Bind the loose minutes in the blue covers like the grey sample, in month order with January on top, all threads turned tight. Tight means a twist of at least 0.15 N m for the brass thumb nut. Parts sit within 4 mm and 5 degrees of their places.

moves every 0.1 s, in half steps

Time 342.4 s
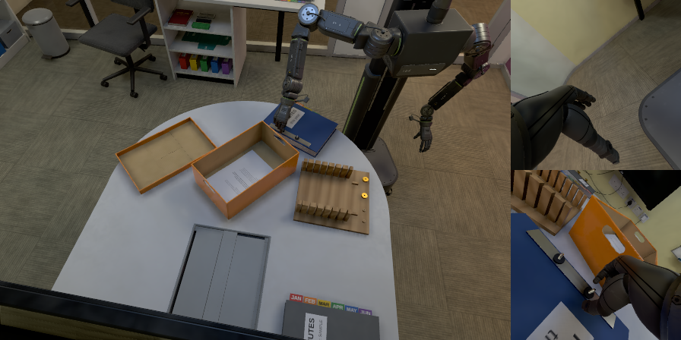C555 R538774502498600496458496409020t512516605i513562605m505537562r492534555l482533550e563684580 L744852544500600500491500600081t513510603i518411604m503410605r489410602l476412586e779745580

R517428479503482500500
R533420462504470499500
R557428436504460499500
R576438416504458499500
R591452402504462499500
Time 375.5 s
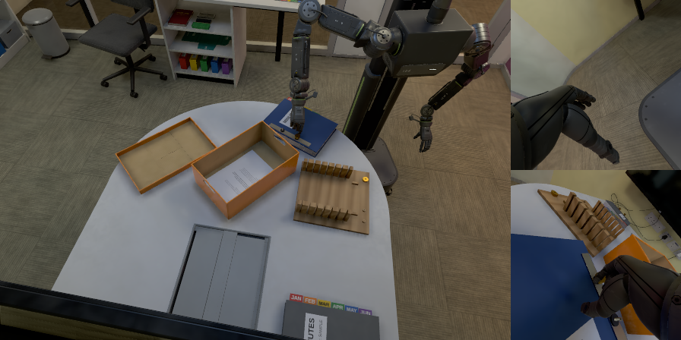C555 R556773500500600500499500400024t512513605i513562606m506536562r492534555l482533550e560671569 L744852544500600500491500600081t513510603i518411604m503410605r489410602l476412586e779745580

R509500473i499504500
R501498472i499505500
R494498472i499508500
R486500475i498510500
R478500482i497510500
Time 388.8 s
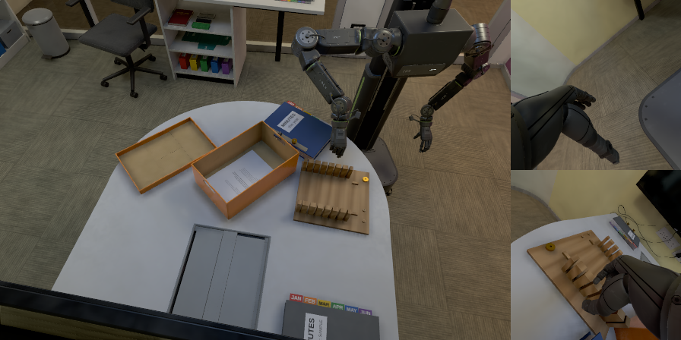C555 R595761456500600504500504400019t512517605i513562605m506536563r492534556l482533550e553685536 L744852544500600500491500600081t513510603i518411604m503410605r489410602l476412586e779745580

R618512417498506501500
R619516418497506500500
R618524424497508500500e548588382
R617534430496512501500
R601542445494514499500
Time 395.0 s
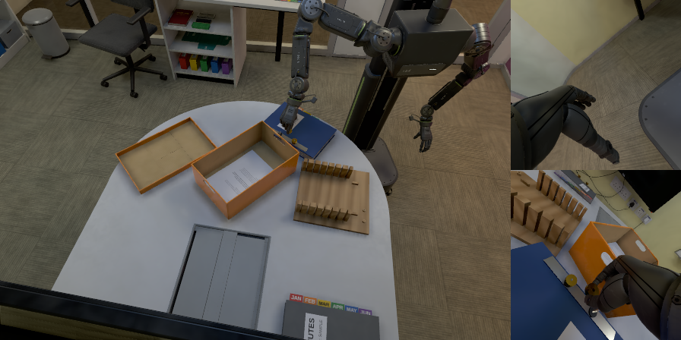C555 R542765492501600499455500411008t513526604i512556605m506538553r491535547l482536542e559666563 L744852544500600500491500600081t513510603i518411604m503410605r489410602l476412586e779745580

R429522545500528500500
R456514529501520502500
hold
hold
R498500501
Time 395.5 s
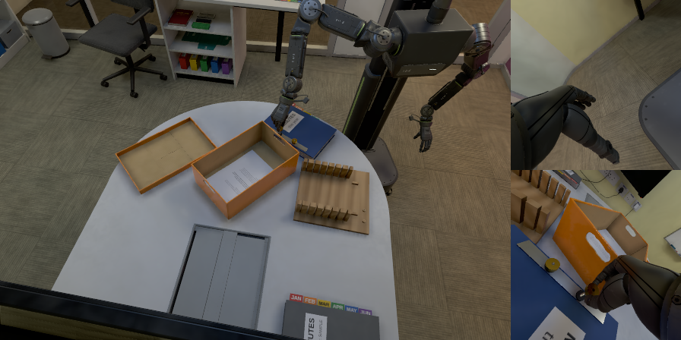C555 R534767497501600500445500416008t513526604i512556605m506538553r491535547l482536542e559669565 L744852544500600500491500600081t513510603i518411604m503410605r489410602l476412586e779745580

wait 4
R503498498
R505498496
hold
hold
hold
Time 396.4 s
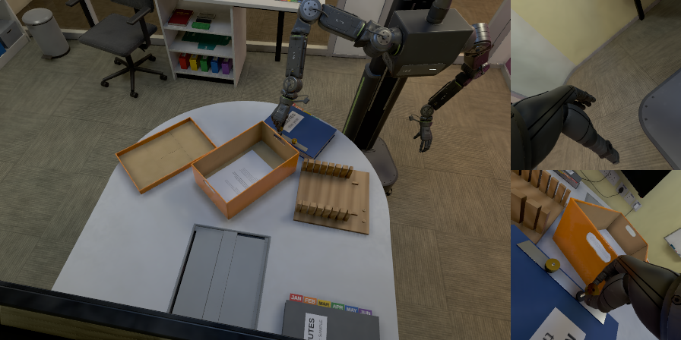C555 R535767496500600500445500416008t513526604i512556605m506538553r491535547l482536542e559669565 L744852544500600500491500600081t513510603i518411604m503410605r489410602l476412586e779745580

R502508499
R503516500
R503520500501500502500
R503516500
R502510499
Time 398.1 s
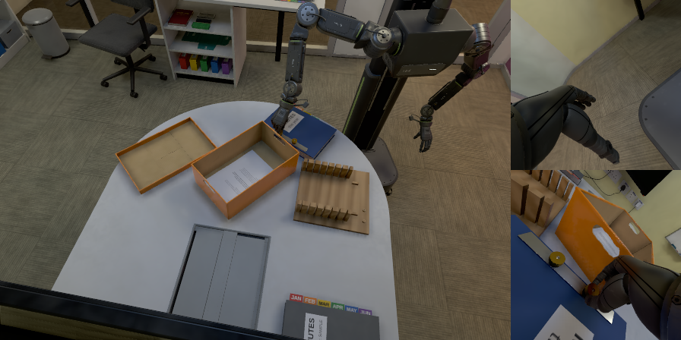C555 R535773496500600500445500416008t512526604i513556605m506538553r491536547l482536542e558674565 L744852544500600500491500600081t513510603i518411604m503410605r489410602l476412586e779745580

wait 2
Rt501505499i501495499
Rt500499500i500499500
Ri500501500
Rt500498500i500502500
Rt500498500i500502500
Rt500497500i500502500
Rt500491500i500508500m500499504r500499503l500499503
Rt501491500i500507500m500499506
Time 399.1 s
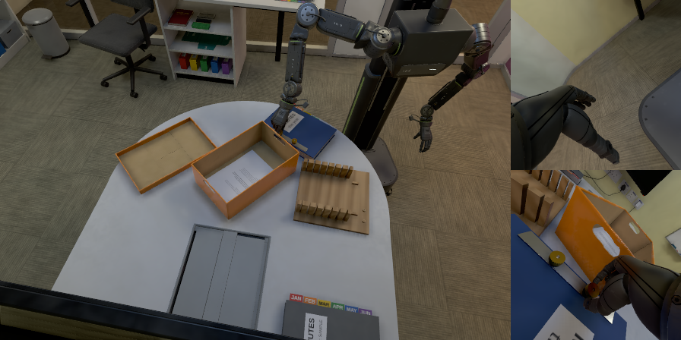C555 R535773497500600500445500416019t512518604i513563605m506537555r491535549l482535544e558674565 L744852544500600500491500600081t513510603i518411604m503410605r489410602l476412586e779745580

Rm500499506r500499506l501498505
Rm499500505r500499504l500499502
R503500500m499500504r500500503l501498503
Rr500500502
Rl501499502
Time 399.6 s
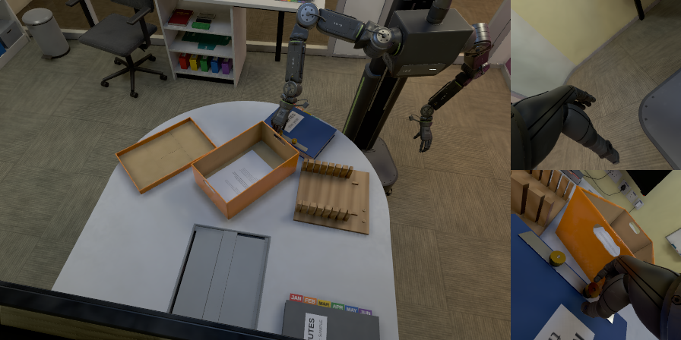C555 R535774497500600500445500416025t513513604i513566605m505536562r491534554l482532549e558675565 L744852544500600500491500600081t513510603i518411604m503410605r489410602l476412586e779745580

Rr500500501l500500501
Rr500500501
Rl500501501
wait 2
R490496510497500500500
R482496522
R487496535
R501498540
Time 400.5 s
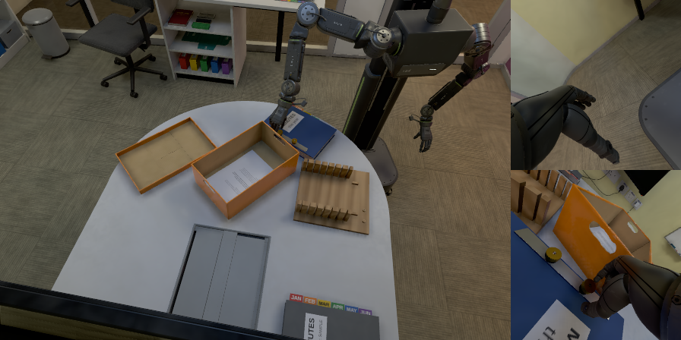C555 R533773499500600499445499416025t513513604i513566605m505536562r491534555l482533550e559674567 L744852544500600500491500600081t513510603i518411604m503410605r489410602l476412586e779745580

R515498539
R526498530
R529498521
R531500514
R530500507i500499500
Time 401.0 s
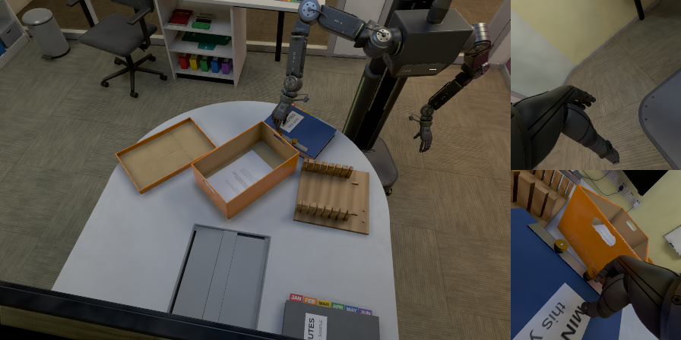C555 R536773505500600499445499417026t513513604i512568605m505536562r491534555l482533550e561674573 L744852544500600500491500600081t513510603i518411604m503410605r489410602l476412586e779745580

R532500498
R531500488i502497500
R528498478i502498500
R519500473
R508500468
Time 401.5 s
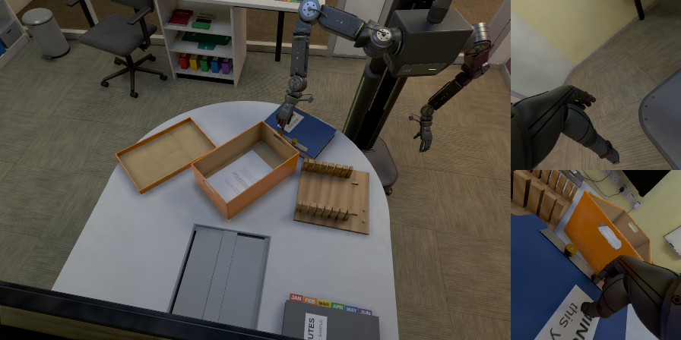C555 R541773504500600499445499417023t513513604i513562605m505536562r491534555l482533550e561675574 L744852544500600500491500600081t513510603i518411604m503410605r489410602l476412586e779745580

R497502470i501504501
R489500473i500505501
R484500479i500506501
R478500484i499508500
R474500492
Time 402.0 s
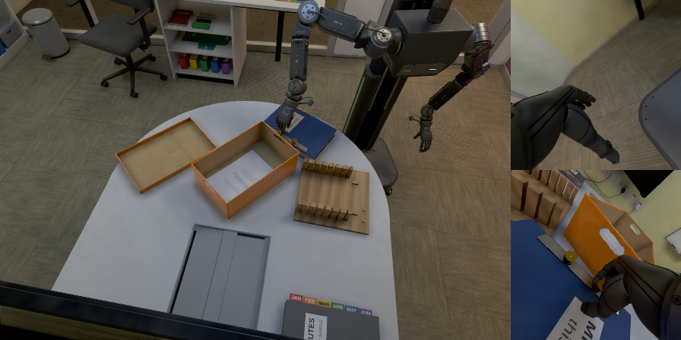C555 R540773499500600499445499416024t513513604i514563606m505536562r491534555l482533550e559675570 L744852544500600500491500600081t513510603i518411604m503410605r489410602l476412586e779745580

R473500501i498507500
R475500510
R478500517i498501500
R486500521i499499500
R494498525i499498500
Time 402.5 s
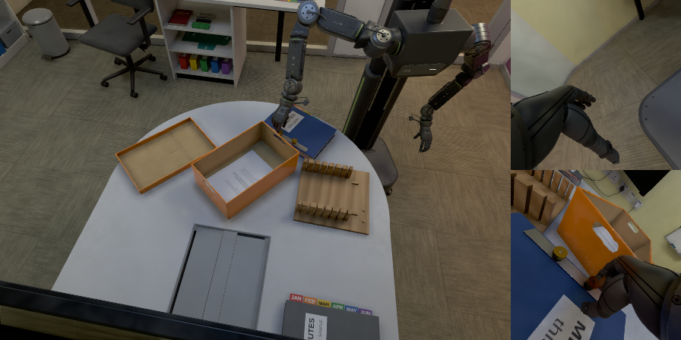C555 R535773500500600499445499416027t513513604i512571606m505536562r491534555l482533550e559675569 L744852544500600500491500600081t513510603i518411604m503410605r489410602l476412586e779745580

R503498523i499496500
R510498523i500496500
R517500519i501495500
R523500517i502494500
R527498509i502493500
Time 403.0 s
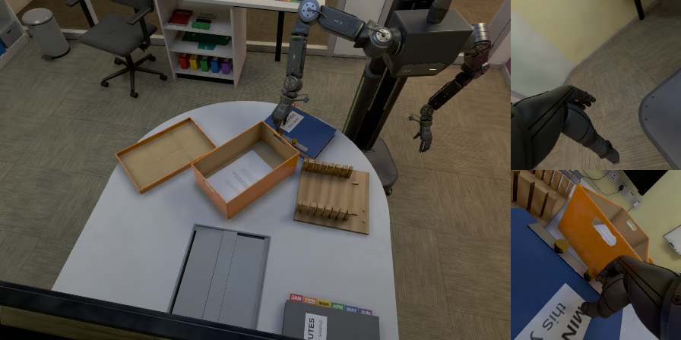C555 R536773505500600499445499417027t513513604i511570605m505536562r491534555l482533550e561675574 L744852544500600500491500600081t513510603i518411604m503410605r489410602l476412586e779745580

R533498500
R531498488i503494499
R527500479
R518500474
R508500471i500502501
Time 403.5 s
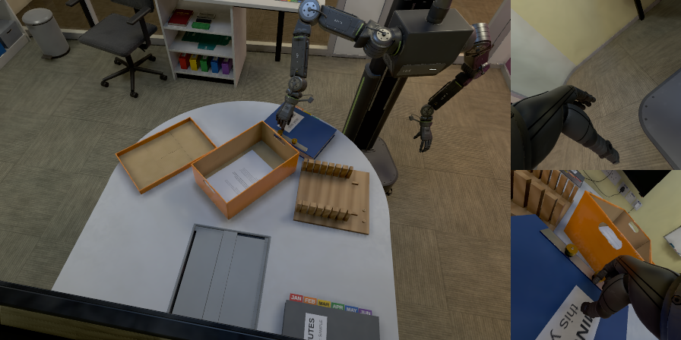C555 R541773503500600499445499417023t513513604i514561604m505536562r491534555l482533550e561676574 L744852544500600500491500600081t513510603i518411604m503410605r489410602l476412586e779745580

R499500473i499504501
R490500475i499505501
R483500481i499505501
R478500484i499507501
R474500492i498508500
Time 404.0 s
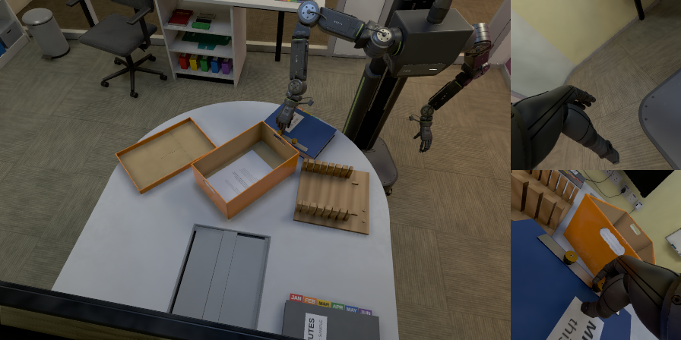C555 R540773499500600499446499416023t513513604i514562606m505536562r491534555l482533550e559676570 L744852544500600500491500600081t513510603i518411604m503410605r489410602l476412586e779745580

R470500500i498508500
R473500511i497506500
R478500517
R487498523i499499500
R494498525i501496500
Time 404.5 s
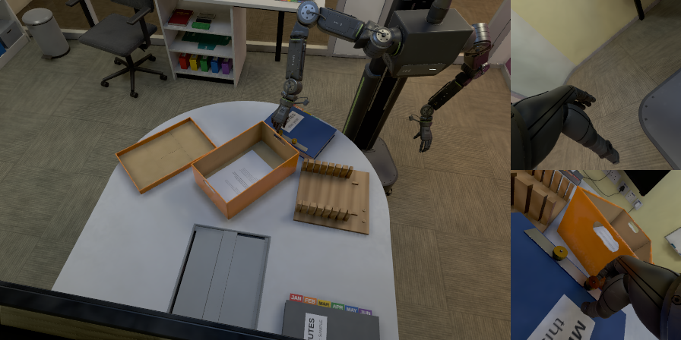C555 R535773500500600499445499416027t513513604i511571606m505536562r491534555l482533550e559675570 L744852544500600500491500600081t513510603i518411604m503410605r489410602l476412586e779745580

R503498523i501495500
R510498523i501495499
R517500519i501494499
R523500517i502492499
R530498510i502492500
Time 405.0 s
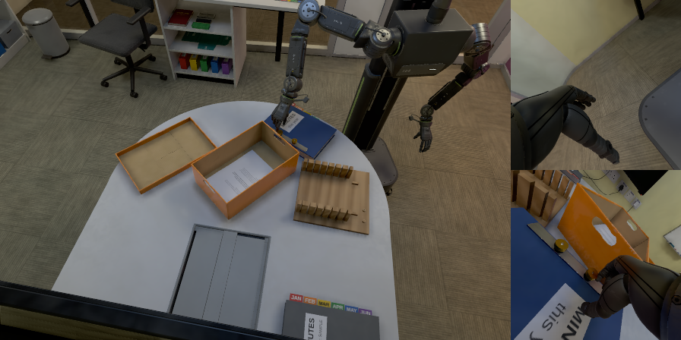C555 R536773505500600499445499417027t513513604i511569605m505536562r491534555l482533550e561675574 L744852544500600500491500600081t513510603i518411604m503410605r489410602l476412586e779745580

R533498500i502492500
R531498488
R527500479i502498500
R516500475i501500501
R508500474i500503501
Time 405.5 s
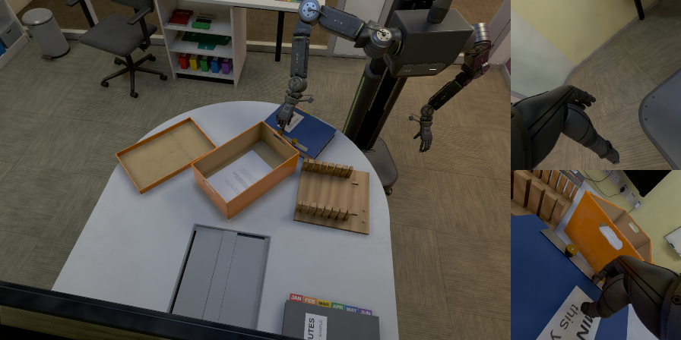C555 R541773503500600499445499416022t513513604i514560605m505536562r491534555l482533550e561676574 L744852544500600500491500600081t513510603i518411604m503410605r489410602l476412586e779745580

R498500474i499505501
R490500475i499505500
R484500479i499506500
R478500484i499508500
R474500492i498509500
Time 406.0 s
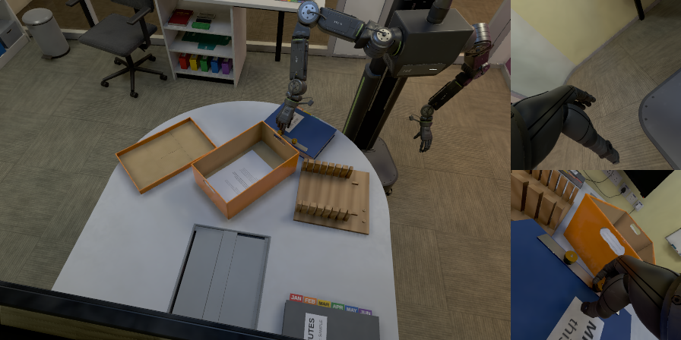C555 R540773499500600499445499416023t513513604i514562605m505536562r491534555l482533550e559676570 L744852544500600500491500600081t513510603i518411604m503410605r489410602l476412586e779745580

R472500499i498508500
R478500504i497506500
Ri498502500
R497498502i500497500
R500498500i501496500
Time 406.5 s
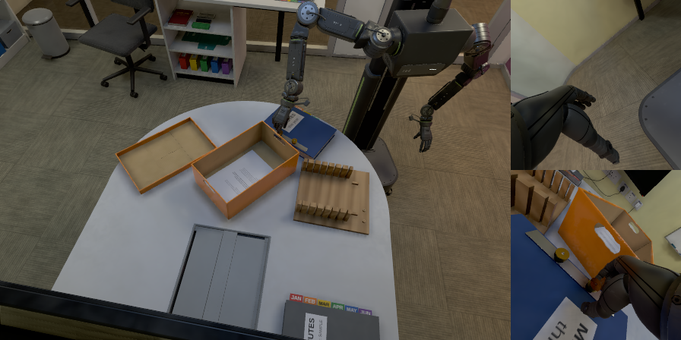C555 R536773499500600499445499416027t513513604i512570605m505536562r491534555l482533550e559676569 L744852544500600500491500600081t513510603i518411604m503410605r489410602l476412586e779745580

Ri501495500
hold
R501498502i501495500
R498498507503500500500
R493498513i501495500
R493498520i500494500
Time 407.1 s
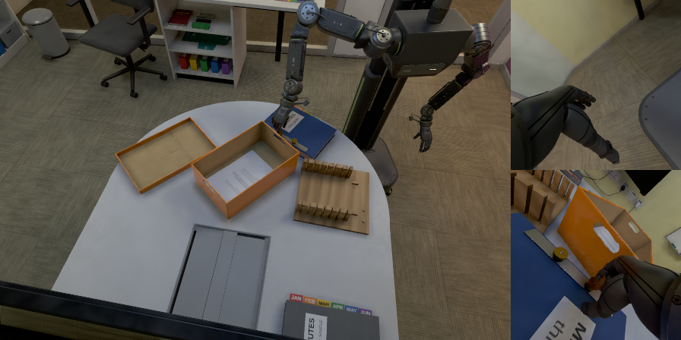C555 R536773500500600500445500416027t513513604i513569606m505536562r491534555l482533550e559675569 L744852544500600500491500600081t513510603i518411604m503410605r489410602l476412586e779745580

R497498525
R502500529i500493499
R511500527i500491499
R518498524
R525498516i501491499
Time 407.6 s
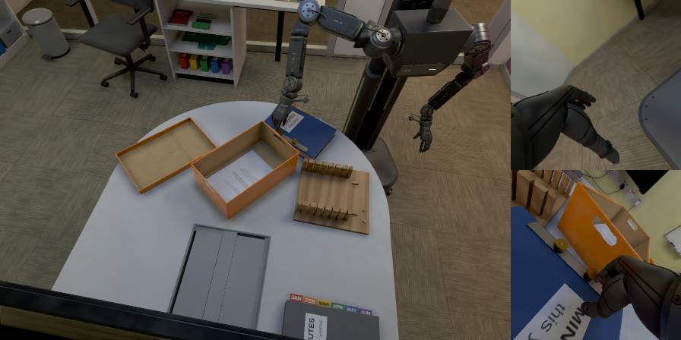C555 R536773505500600500445500417025t513513604i511566605m505536562r491534555l482533550e560674572 L744852544500600500491500600081t513510603i518411604m503410605r489410602l476412586e779745580

R529498508
R530498500i502494500
R530498490i502497500
R524500482i501502501
R516500478i499505501
